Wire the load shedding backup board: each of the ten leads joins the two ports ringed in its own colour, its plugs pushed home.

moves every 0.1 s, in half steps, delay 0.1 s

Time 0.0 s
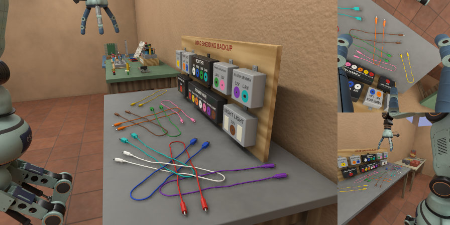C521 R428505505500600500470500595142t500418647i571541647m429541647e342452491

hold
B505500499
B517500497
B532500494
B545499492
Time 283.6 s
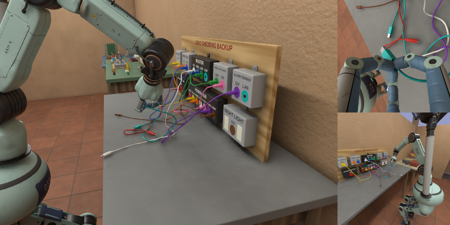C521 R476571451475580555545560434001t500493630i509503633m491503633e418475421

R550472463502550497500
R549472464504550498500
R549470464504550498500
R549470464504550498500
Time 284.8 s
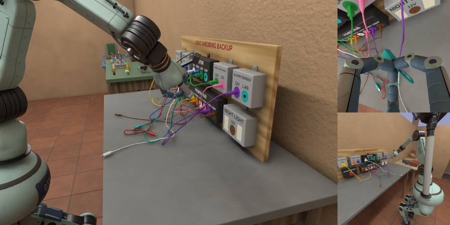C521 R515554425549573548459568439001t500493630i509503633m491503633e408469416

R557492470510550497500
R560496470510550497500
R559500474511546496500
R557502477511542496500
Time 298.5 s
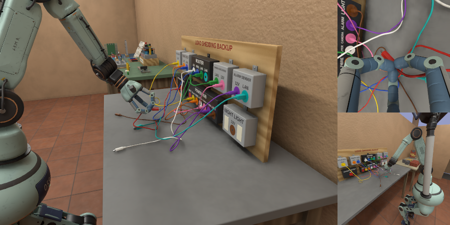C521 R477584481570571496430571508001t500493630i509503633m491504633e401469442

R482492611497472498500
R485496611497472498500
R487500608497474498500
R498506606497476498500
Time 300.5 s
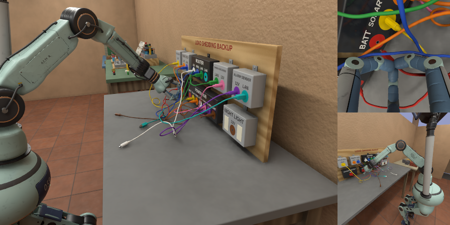C521 R509590538572568517434574483001t500493630i509503633m491504633e420497470

hold
hold
hold
hold
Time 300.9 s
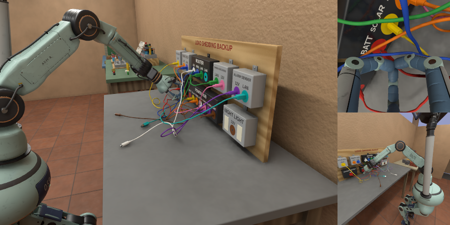C521 R511591538572567518435574483001t500493630i509503633m491504633e421498471

R509500502498502509500
R515500504497502518500
R514502505498500513500
R512502504
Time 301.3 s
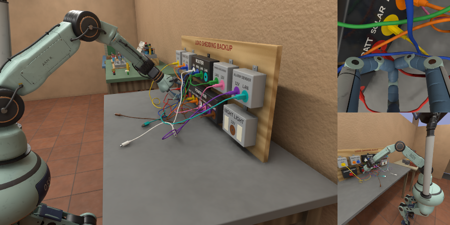C521 R512591539568572516430569483001t500493630i509503633m491504633e423500471

R512502504
R512502501
R509500502
hold
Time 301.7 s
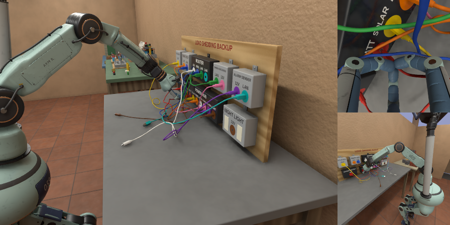C521 R514591539566573516429568483001t500494630i509504633m491504633e424502471

hold
hold
R507502500
R510502503
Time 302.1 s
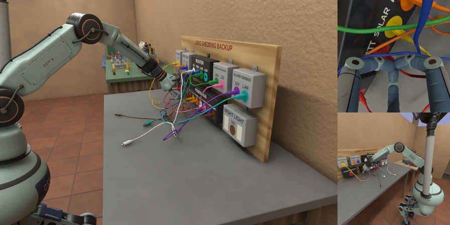C521 R514591540566573516429568483001t500494630i509504633m491504633e424502471

R515502504
R518502503
R518502503
R519502504
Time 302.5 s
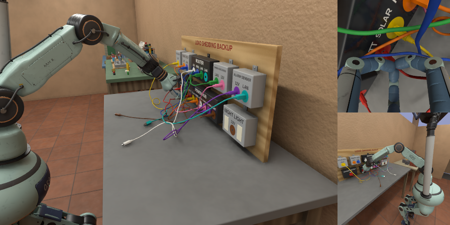C521 R516591540566573516429568483001t500495629i509505633m491506633e424503472

R519504504
R516502502
hold
hold
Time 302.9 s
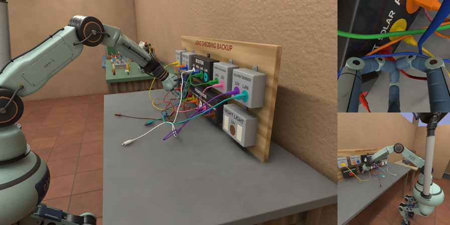C521 R517591540566573516429568483001t500495629i509506633m491506633e425504472

R507502500t500501499i490494492m510493492
R500502500t500494502i497498496m502497496
R497502498t500486503i506503499m493503499
R495500496t500485504i509506500m490505500
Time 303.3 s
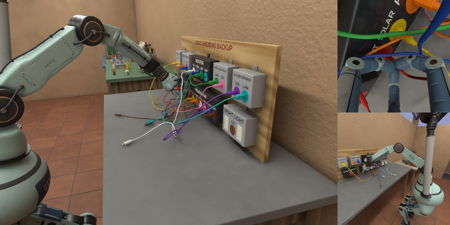C521 R517591540566573516429568483002t500494629i509505633m491506633e425503472

R490496497t500486503i510507501m490506501
R482490497t500491501i507504501m494503501
R472484491t500494500i504503500m498501500
R461476489t500497500i501501500
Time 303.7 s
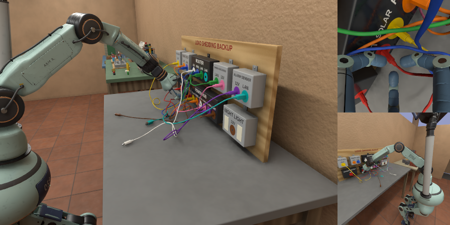C521 R514590539566573516429568483027t500477633i518511633m482510633e423501471

R452470487t500502500i499500500
R444466485t500504500i499499500
R436462482
R439460482
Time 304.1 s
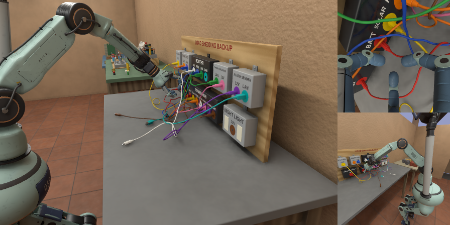C521 R504583537566573516429568483028t500477633i519511633m481510632e417492467

R457454488500500500500
R476450492501496498500
R484454491499482494500
R488464486493466492500
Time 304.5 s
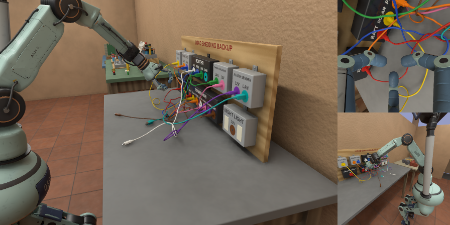C521 R494572534567572519431570481027t500479633i519511632m481510632e409480459

R489478484487456490500
R489490484484450488500
R485498486484448488500
R482502487484446488500
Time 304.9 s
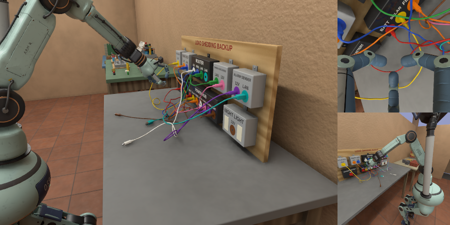C521 R491568531563569534448571453027t500479633i519511632m481510632e407475451

R482504487484448488500
R482504487485448486500
R480504487487446488500
R480504487487448488500
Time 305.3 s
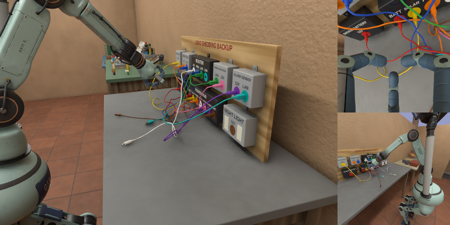C521 R487568529555568548475568432027t500479633i519511632m481510632e406473446

R482506487487448488500
R484504488487448488500
R484504485487446488500
R485506484487446488500
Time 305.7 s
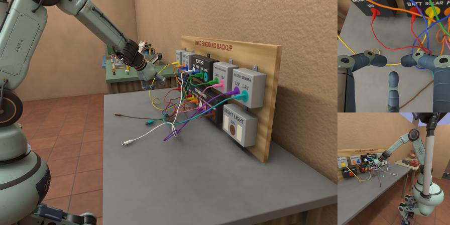C521 R483569527540570560511561422027t500479633i519511632m481510632e407472442

R490506483486448489500
R492508481484448491500
R491510478484448491500
R494512478484448491500
